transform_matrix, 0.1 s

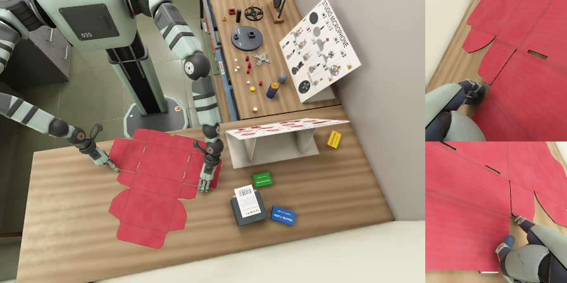R 461 -136 801, -22 -11 -97, 86 45 -24, 0, tips 22 71 74, 23 125 76, 5 30 61, -8 27 56. L 621 304 803, -10 5 -99, -88 47 11, 81, tips 12 31 89, 17 -110 90, 4 -111 89, -11 -111 88. Base. Camera 830 279 1754, -36 8 -93, 19 98 2
right matrix: -0.460 0.861 -0.217 0.461 0.888 0.446 -0.113 -0.136 0.000 -0.245 -0.970 0.801; gripper: 0.000; thumb: 0.022 0.071 0.074; index: 0.023 0.125 0.076; middle: 0.005 0.030 0.061; ring: -0.008 0.027 0.056
left matrix: -0.472 -0.876 -0.099 0.621 -0.882 0.469 0.055 0.304 -0.001 0.113 -0.994 0.803; gripper: 0.081; thumb: 0.012 0.031 0.089; index: 0.017 -0.110 0.090; middle: 0.004 -0.111 0.089; ring: -0.011 -0.111 0.088
base: 0.000 0.000 0.000

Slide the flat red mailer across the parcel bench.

right matrix: -0.462 0.857 -0.230 0.461 0.887 0.446 -0.121 -0.136 -0.001 -0.260 -0.966 0.799; thumb: 0.023 0.071 0.073; index: 0.026 0.127 0.072; middle: 0.004 0.030 0.060
left matrix: -0.472 -0.873 -0.123 0.619 -0.881 0.468 0.061 0.304 0.004 0.138 -0.990 0.798; index: 0.018 -0.110 0.090; middle: 0.003 -0.110 0.092
